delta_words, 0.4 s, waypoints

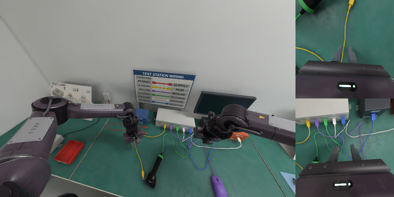R 296 530 297, 8 94 34, 98 0 -22, 36. L -82 646 306, 7 99 -15, -91 0 -42, 20. Base. Camera 710, 0 63 77, 100 0 0

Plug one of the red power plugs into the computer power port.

R right 0 L right 5 down 50 near 6 tipaway 0 B500500500
